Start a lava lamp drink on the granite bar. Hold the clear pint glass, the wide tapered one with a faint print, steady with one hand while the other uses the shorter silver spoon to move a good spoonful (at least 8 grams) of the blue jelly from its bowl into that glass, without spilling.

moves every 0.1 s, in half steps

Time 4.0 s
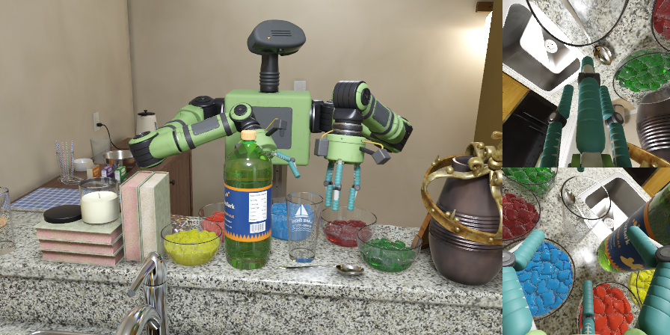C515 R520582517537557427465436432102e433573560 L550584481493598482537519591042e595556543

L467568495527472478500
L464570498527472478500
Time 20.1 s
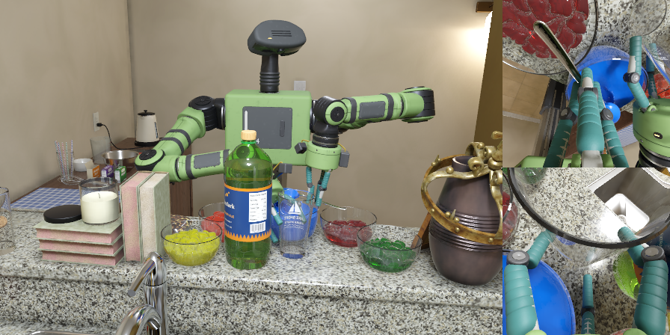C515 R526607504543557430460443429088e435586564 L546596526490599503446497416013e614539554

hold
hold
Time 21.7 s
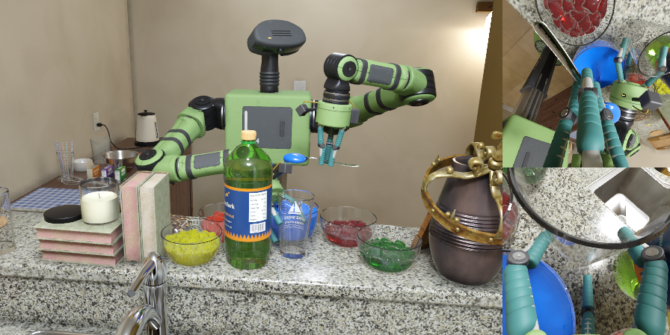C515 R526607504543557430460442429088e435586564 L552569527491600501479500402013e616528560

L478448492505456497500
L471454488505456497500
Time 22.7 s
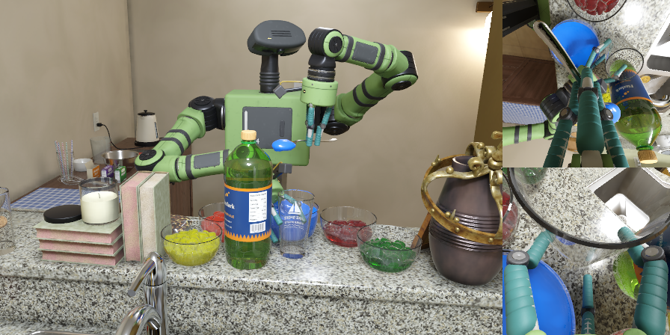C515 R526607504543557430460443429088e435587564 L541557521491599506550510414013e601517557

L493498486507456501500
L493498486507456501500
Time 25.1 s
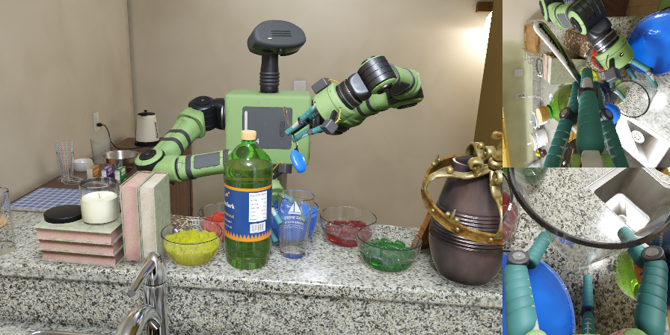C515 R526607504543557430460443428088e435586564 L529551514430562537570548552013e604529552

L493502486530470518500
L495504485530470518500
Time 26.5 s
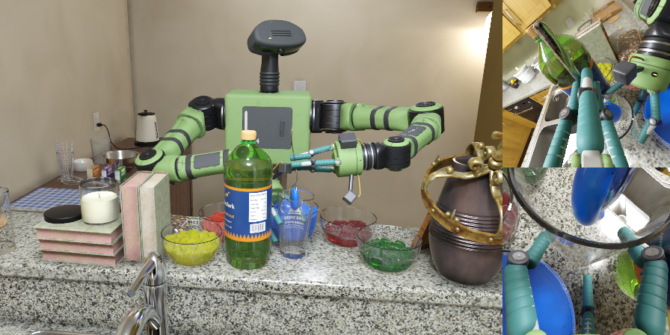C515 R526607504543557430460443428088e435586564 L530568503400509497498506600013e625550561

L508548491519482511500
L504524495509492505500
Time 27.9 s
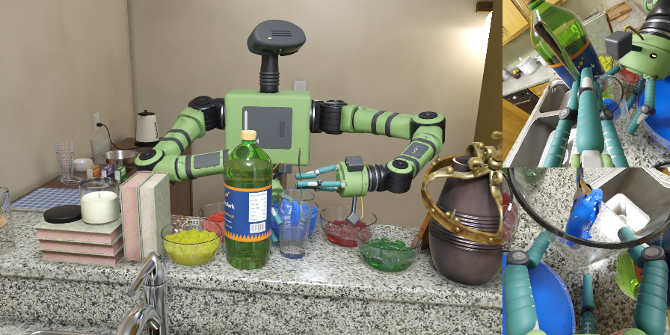C515 R526607504543557430460443428088e435586564 L534578502400504492492500600013e627558563

L529510504
L524504503
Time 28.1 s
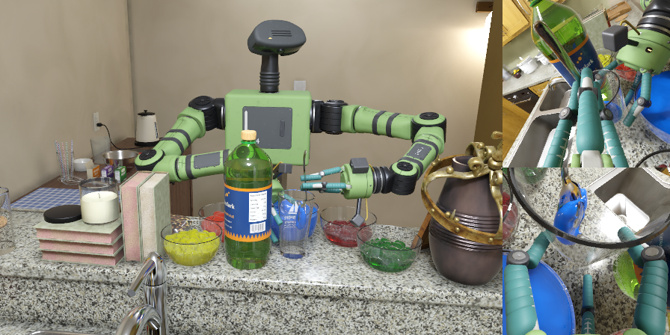C515 R526607504543557430460443428088e435586564 L537579502400504492492500600013e628558564

L517494502
L510486501
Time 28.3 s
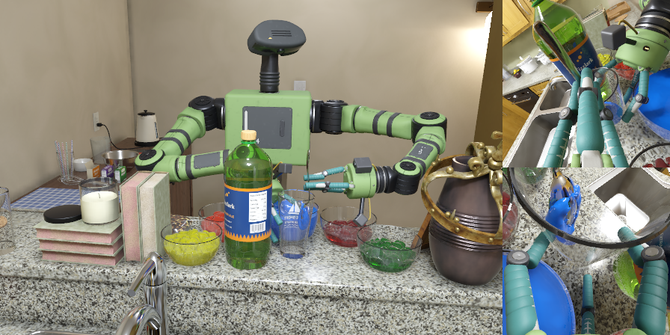C515 R526607504543557430460443429088e435586564 L538578502400504492492500600013e629558565

L506476500
L504470501
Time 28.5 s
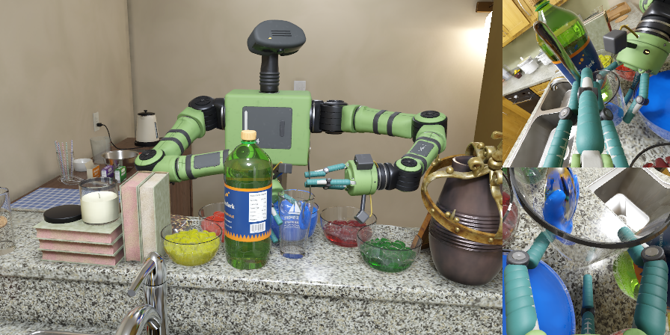C515 R526607504543557430460443429088e435586564 L538576502400504492492500600013e630557565

L504462501
L504458501e503476505
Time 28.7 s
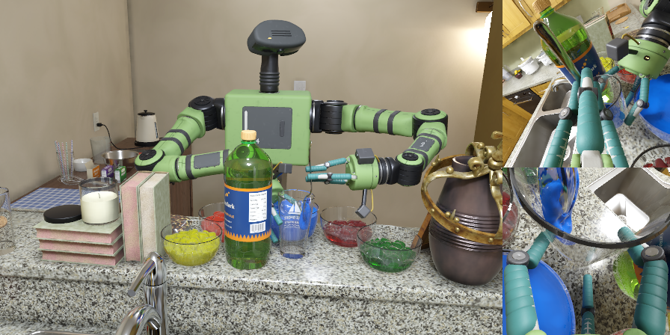C515 R526607504543557430460443429088e435586564 L539572503400505492492500600013e630556566

L504458501
L504460501
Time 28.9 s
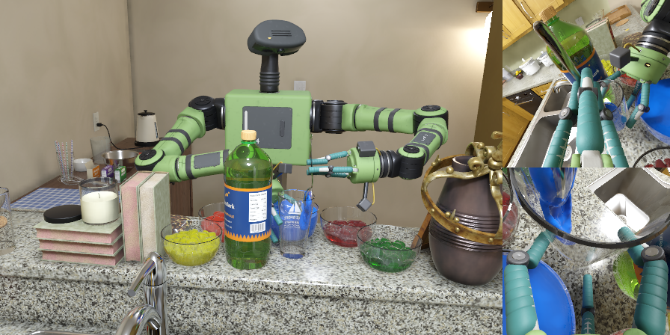C515 R526607504543557430460443429088e435586564 L539568503400504492492500600013e630554566

L503468500
L501478498
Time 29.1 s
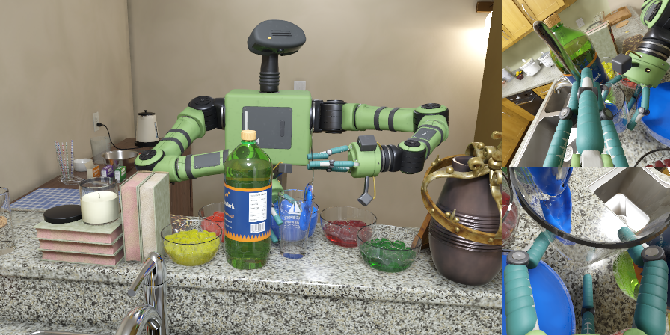C515 R526607504543557430460443429088e435586564 L540565503400505492492500600013e631552567

L491490498
L479498497
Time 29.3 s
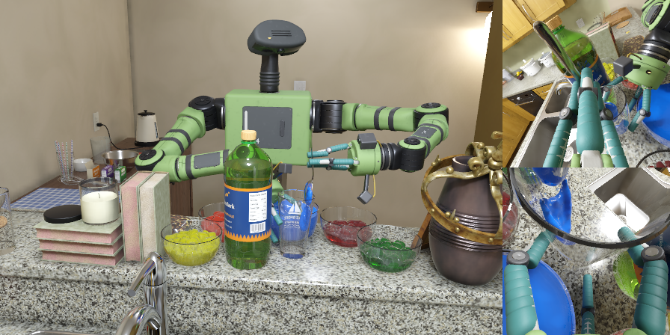C515 R526607504543557430460443429088e435586564 L539565503400504492492500600013e631552567

L463506497
L454512495
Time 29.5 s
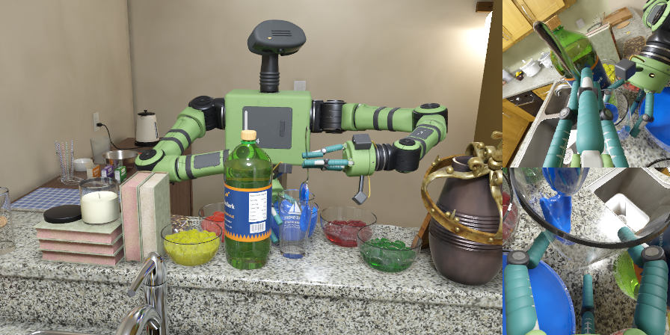C515 R526607504543557430460443429088e435586564 L536565502400504492492500600013e629552565

L466510497
L483504498
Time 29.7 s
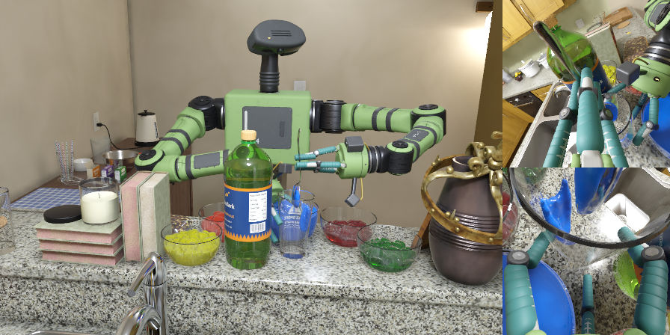C515 R526607504543557430460443428088e435586564 L532566502400504492492500600013e628553563

hold
hold
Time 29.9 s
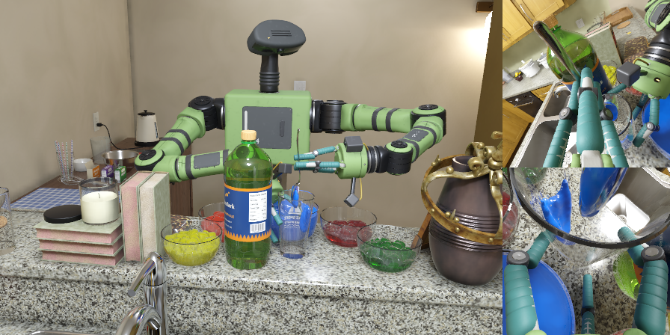C515 R526607504543557430460443429088e435586564 L532566502400504492492500600013e627553563

hold
hold
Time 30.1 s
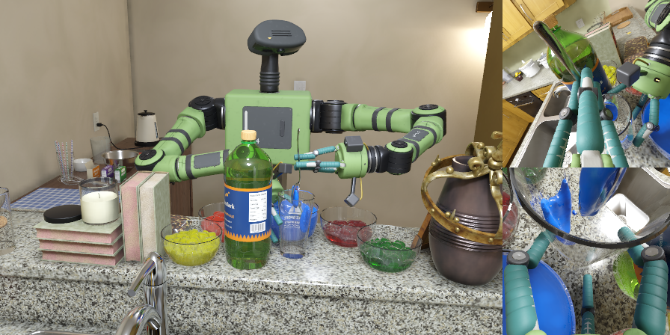C515 R526607504543557430460443429088e435586564 L532566502400504492492500600013e627553563

hold
hold
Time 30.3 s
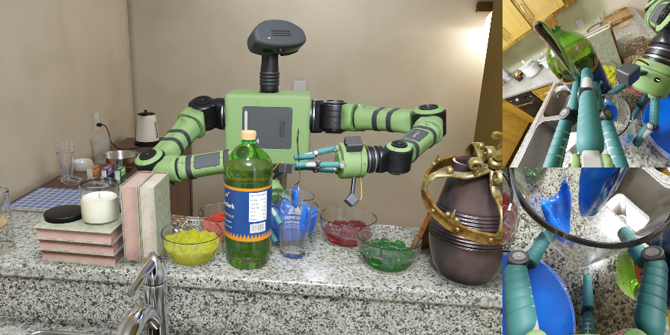C515 R526607504543557430460443429088e435586564 L532566502400504492492500600013e627553563

hold
hold
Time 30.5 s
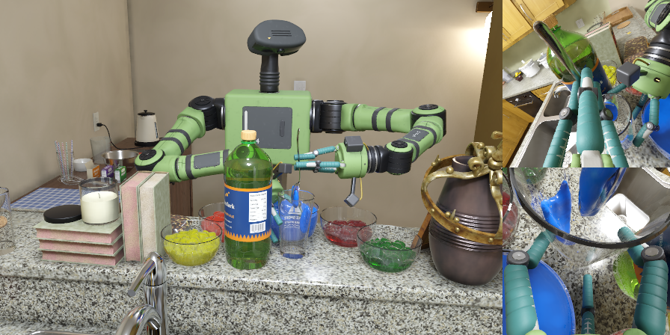C515 R526607504543557430460443429088e435586564 L532566502400504492492500600013e627553563

hold
hold
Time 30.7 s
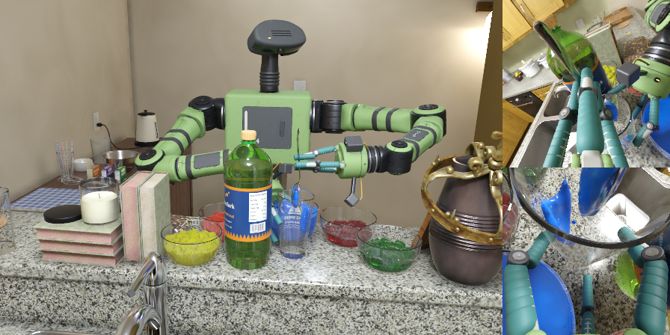C515 R526607504543557430460443429088e435586564 L532566502400504492492500600013e628553563

hold
hold
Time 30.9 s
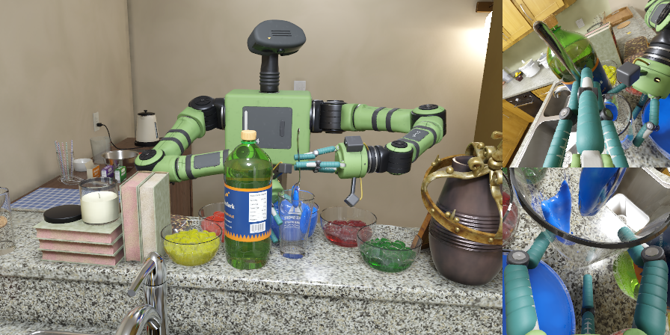C515 R526607504543557430460443429088e435586564 L532566502400504492492500600013e628553563

hold
hold
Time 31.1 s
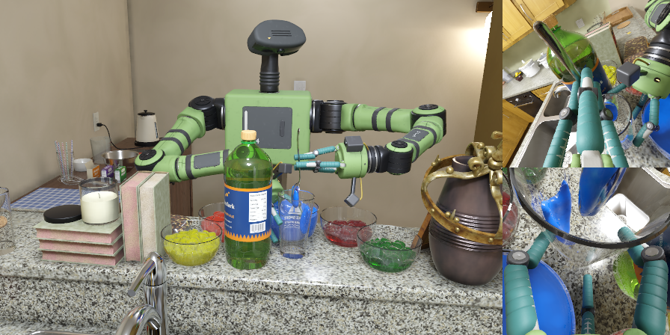C515 R526607504543557430460443429088e435586564 L532566502400504492492500600013e628553563

hold
hold
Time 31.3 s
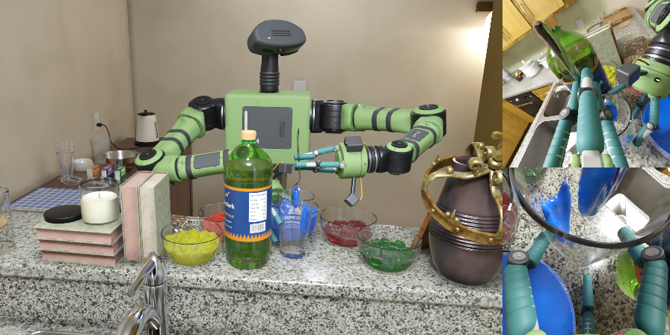C515 R526607504543557430460443429088e435586564 L532566502400504492492500600013e628553563

hold
R500500500499500502514 L492486501498502490500
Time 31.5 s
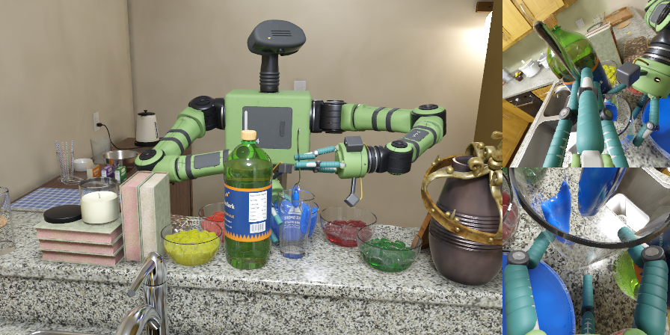C515 R526607504543557430460443429088e435586564 L532566502400505492492500600014e628553563

L485470503497504479500
L479460503497506473500
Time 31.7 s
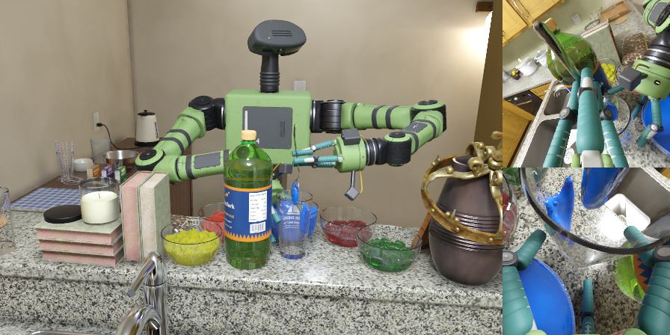C515 R526607504542557430460442429100e435586564 L531564502401510493493502600013e627549563

R497498503 L478464504495508472500
R490488512490504502500 L478468504495508472500
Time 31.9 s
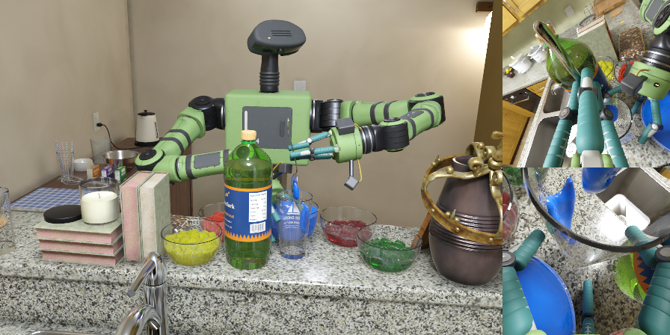C515 R526607504542557430460442429102e435586564 L528560502402521496497504600013e625544562

R482474524482506506500 L478474504495508472500
R481458531486508507500 L480480504495506472500
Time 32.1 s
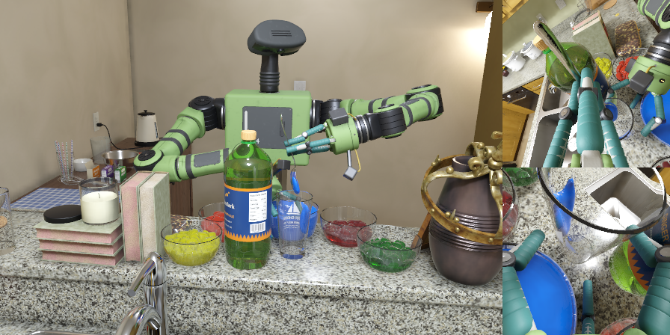C515 R524605506540554426460438433102e434587564 L527558503404528498499505600013e622539561

R481442531496506505500 L482488506495506472500
R484422531506504505500 L483494507495508472500
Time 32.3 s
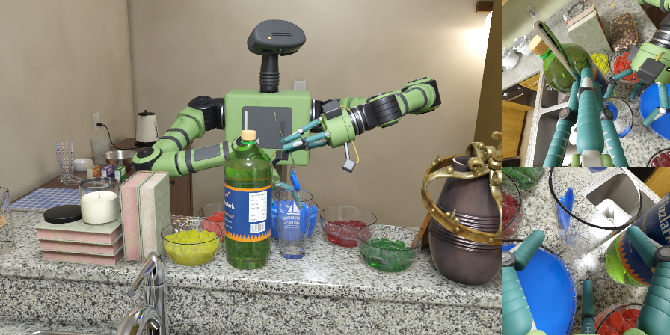C515 R522598510537553424460436435102e434585564 L524556503408538499502507600013e619534560

R485412535510500506500 L485500508497510473500
R480412538506488505500 L487506515497510473500
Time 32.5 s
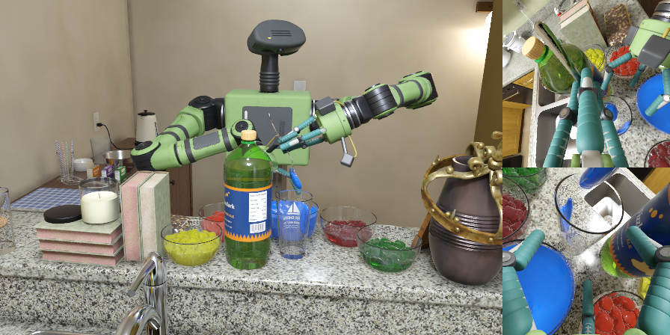C515 R521592512537556425460437433102e433580562 L523556504410544501505507600013e616530559

R469424539502476504500 L489508522497510473500
R450434539499470502500 L491510532497510473500e475456507
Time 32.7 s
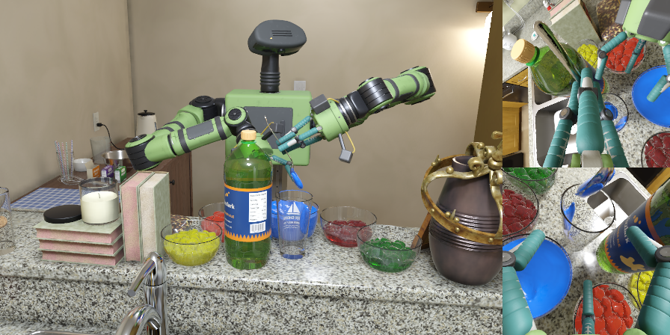C515 R518583517542557429468437430102e430575563 L523557506416554504510508599013e613527559

R438438541497468500500e409458553 L489510538497510473500e477456509
R424444542497468500500 L490512542495510472500
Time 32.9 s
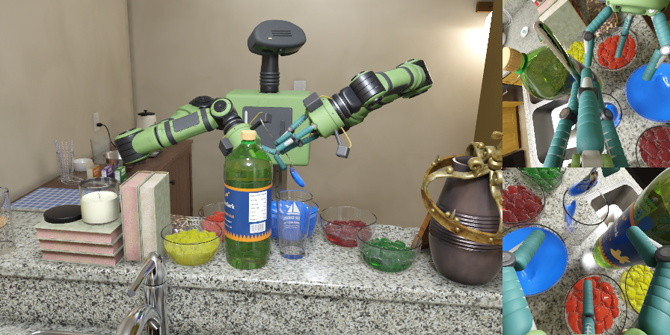C515 R511577520549556434475436427102e421572567 L521558510421561506514508599013e611522560

R415448540497468500500 L492514543495510472500
R405458537497470500500 L493516544498510472500
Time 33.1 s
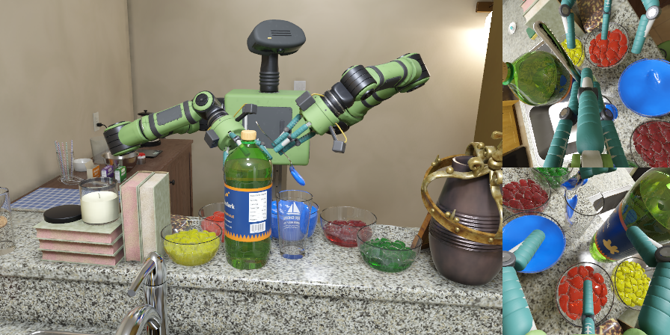C515 R503572524555556438483435426102e412568575 L521560514427568507518508598013e610519561

R399466534497472500500 L493520544498510472500
R392476533497474500500 L490528545497510473500e478476504
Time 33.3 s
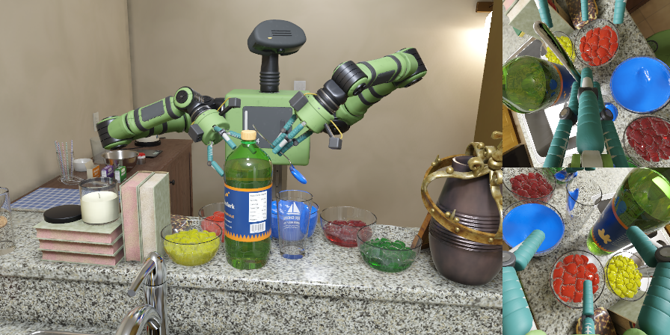C515 R496570527559556442488435425102e403566585 L520561517432573509520507598013e607516562

R389480531498474499500 L488538545497510473500e480486499
R389486528498476499500 L486552546498510475500
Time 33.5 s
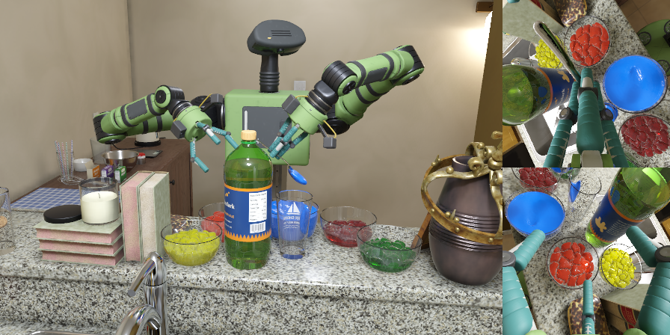C515 R483568531565555448496434425102e397564597 L519565522441580510525506597013e606514562

R395492523498480499500 L486562546498510475500
R429496515499486502500 L486566546497510476500
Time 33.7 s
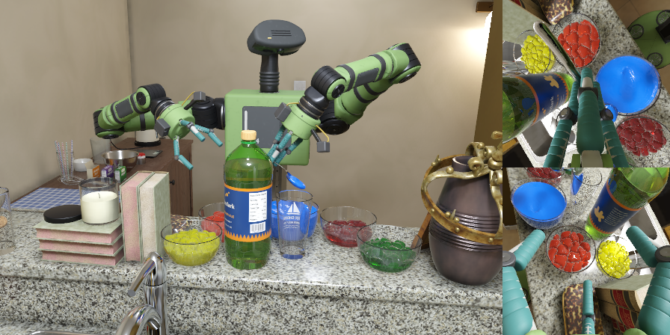C515 R473567533568554451500433426102e393563608 L517572527448584512529504596013e603513562

R466500505 L485560548497510476500
L478550553498510475500
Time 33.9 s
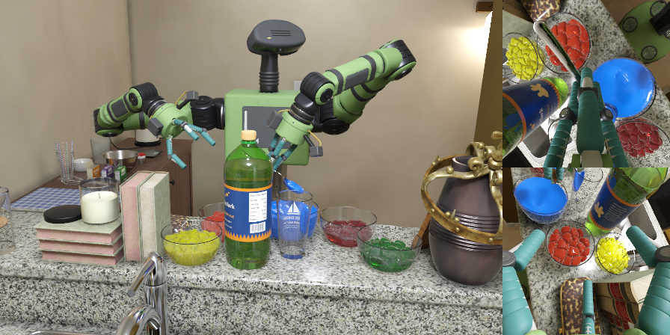C515 R471567533569554453502433426102e392562611 L516577531455588512532503595013e600511561

L476542556497510473500
L473536553497510473500
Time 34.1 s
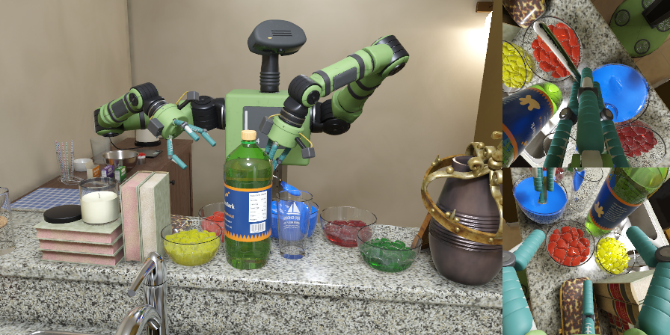C515 R472567533569555453502433426102e392562611 L514580535461591513534501594013e594508561

L476534546497510476500
L489536528499508483500
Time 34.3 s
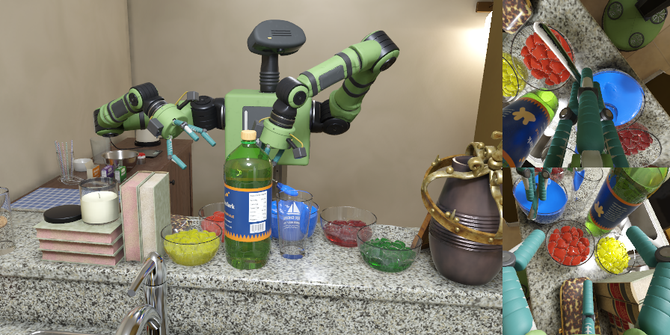C515 R471567533569555453502433426102e392562611 L511584540471595513538499592013e588505562

L505540510501506493500
L522544493503502503500
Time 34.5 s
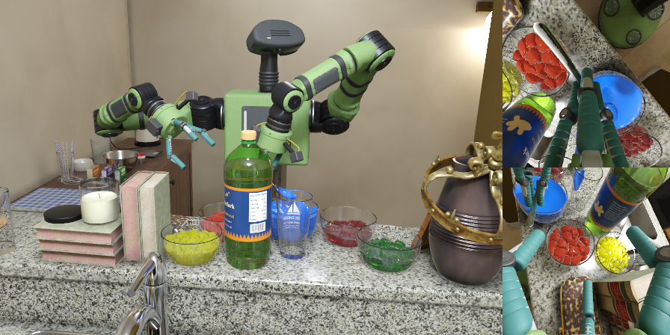C515 R471567533569555453502433426102e392562611 L511587541473595513539498592013e585506561

L532546485503500508500
L530542487503500508500e538536480
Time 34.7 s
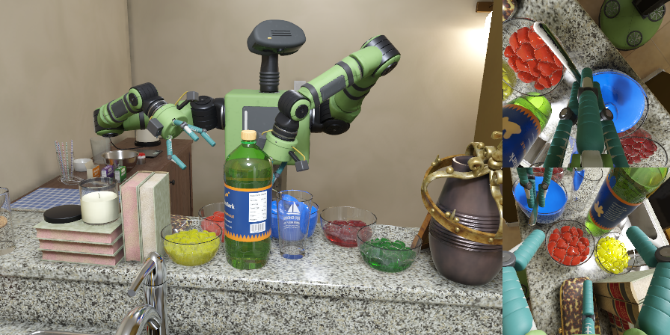C515 R471567533569555453502433426102e392562611 L515592539470594515540498592013e588508559

L523536491503500505500e535540480
L517530493e530536484
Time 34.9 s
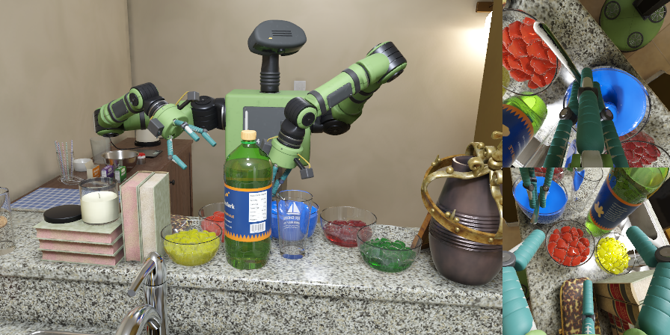C515 R472567533569555453502433426102e392562611 L517596539468593516540498592013e591512557

L512526495500500503500e523530486
L510522495e520524489
